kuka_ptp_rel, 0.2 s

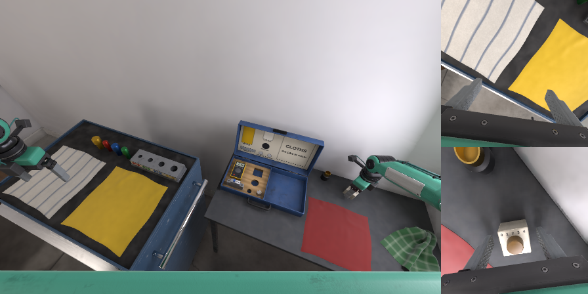R joints 44 57 -73 56 82 -58 -38, 549 -613 29, 0 -1 -100, 58 -81 0, 74. L joints -13 87 5 110 84 -84 20, 440 544 322, 0 0 -100, 0 -100 0, 110. Torso joints 840. Base. Head 0 49. Camera 132 0 827, 65 0 -76, 0 -100 0

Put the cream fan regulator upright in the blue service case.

R: PTP_REL {A1 -0.11, A2 0.08, A3 0.07, A4 0.12, A5 0.01, A6 0.19, A7 0.02}
R: GRIP(34.1)
